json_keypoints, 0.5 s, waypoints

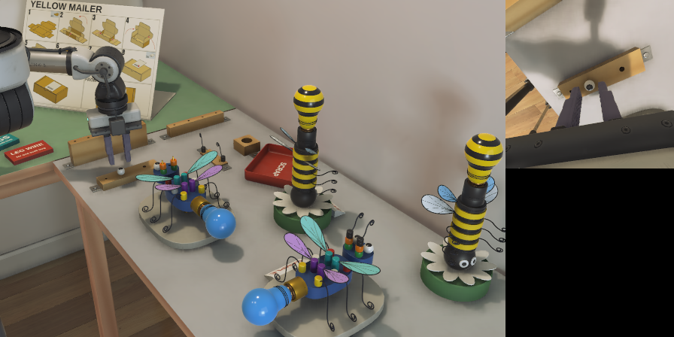R 522 174 820, 0 -1 -100, 96 -27 0, 26. Base. Camera 31 -945 1493, 53 68 -51, 79 -62 0
{"arm": {"points": [522.1, 175.3, 940.3, 499.8, 180.0, 820.3, 544.3, 167.4, 820.4]}, "base": [0.0, 0.0, 0.000]}

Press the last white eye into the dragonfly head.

{"arm": {"points": [521.6, 175.9, 927.0, 499.1, 181.1, 807.0, 543.6, 168.4, 807.0]}, "base": [0.0, -0.4, 0.000]}
